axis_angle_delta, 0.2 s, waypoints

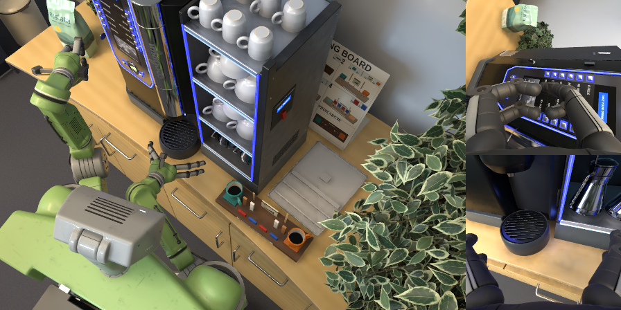R 480 201 125, 88 8 -47, 9 -100 1, 126, tips 19 -101 127, 18 102 129, -18 102 129, -18 -101 130. L 488 481 519, 80 43 -41, 40 12 91, 0, tips 0 0 147, 18 -11 108, -18 -11 108, -18 11 108. Base. Camera -28 -317 1493, 39 23 -89, 47 -88 -2

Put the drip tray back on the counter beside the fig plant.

right position: 1.6 3.2 -2.8; rotation: 0.55 0.15 -0.82 0.9; thumb: 0.0 0.0 0.1; index: 0.0 0.0 0.0; middle: 0.0 0.0 0.0; ring: 0.0 -0.1 -0.1
left position: 0.0 -0.1 0.0; rotation: 0.74 -0.08 -0.67 0.1; thumb: 0.0 0.1 0.1; index: 0.0 -0.1 0.1; middle: 0.0 0.0 0.0; ring: 0.0 0.0 0.0
base: 0.0 0.0 0.0
